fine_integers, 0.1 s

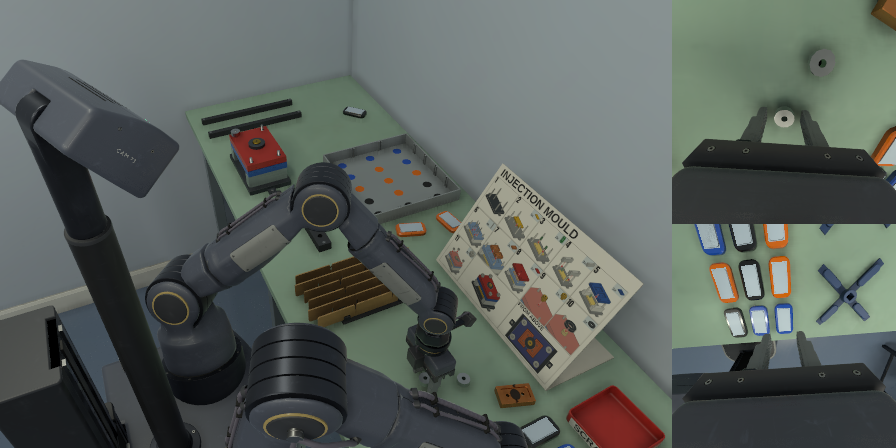R 354 -346 156, 0 0 -100, 0 -100 0, 36. L 479 -25 16, 0 0 -100, 1 -100 0, 48. Base. Camera 38 -555 1058, 30 68 -67, 91 -41 0
35384,-34628,15610,31395,59,60,3569,47928,-2485,1608,31396,176,-54,4776,0,0,0

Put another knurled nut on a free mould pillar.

35399,-34644,15599,31393,58,61,3569,47931,-2519,1620,31386,168,-42,776,5,-23,0
